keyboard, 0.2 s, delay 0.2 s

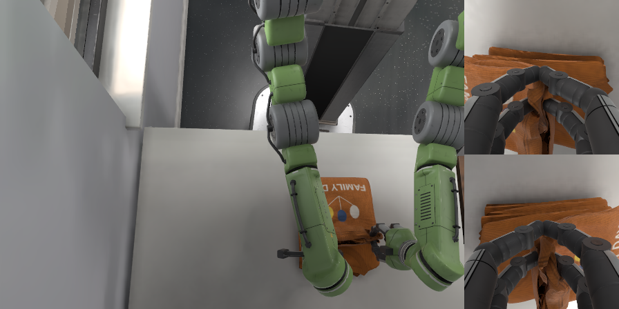R 200 1075 45, 7 97 25, -2 -25 97, 0, tips 19 -3 147, 18 6 148, -18 9 149, -18 -8 148. L 377 1076 54, -7 97 25, 1 25 -97, 0, tips 19 2 147, 18 -7 148, -18 -10 149, -18 7 147. Base. Camera 1203, 0 97 25, 100 0 0

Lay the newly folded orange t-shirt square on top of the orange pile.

R> f5 s5 i1 L> d1 f5 s4 i1
